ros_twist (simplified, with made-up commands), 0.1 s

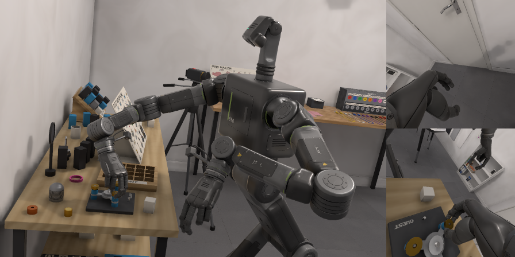R 482 -37 65, 0 -1 -100, -33 94 -1, 18, tips 15 31 124, 24 64 125, 6 63 125, -10 40 60, -21 40 54. L 359 322 133, 0 0 -100, -81 -59 0, 45, tips 15 -17 124, 24 -77 126, 7 -76 126, -10 -40 66, -22 -39 60. Base. Camera 832 1214 690, -42 -87 -27, -91 40 14

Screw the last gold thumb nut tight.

right_twist: {linear: {x: -0.006, y: 0.001, z: 0.002}, angular: {x: 0.02, y: -0.01, z: -1.61}}
right_gripper: {position: 0.002}
right_thumb: {thumb_x: 0.000, thumb_y: 0.000, thumb_z: 0.000}
right_index: {index_x: 0.000, index_y: 0.000, index_z: 0.000}
right_middle: {middle_x: 0.001, middle_y: -0.011, middle_z: -0.008}
right_ring: {ring_x: 0.000, ring_y: 0.000, ring_z: 0.000}
right_little: {little_x: 0.000, little_y: 0.000, little_z: 0.000}
left_twist: {linear: {x: 0.000, y: 0.000, z: 0.000}, angular: {x: 0.00, y: 0.00, z: 0.00}}
left_gripper: {position: 0.045}
left_thumb: {thumb_x: 0.000, thumb_y: 0.000, thumb_z: 0.000}
left_index: {index_x: 0.000, index_y: 0.000, index_z: 0.000}
left_middle: {middle_x: 0.000, middle_y: 0.000, middle_z: 0.000}
left_ring: {ring_x: 0.000, ring_y: 0.000, ring_z: 0.000}
left_little: {little_x: 0.000, little_y: 0.000, little_z: 0.000}
cmd_vel: {linear: {x: 0.000, y: 0.000}, angular: {z: 0.00}}
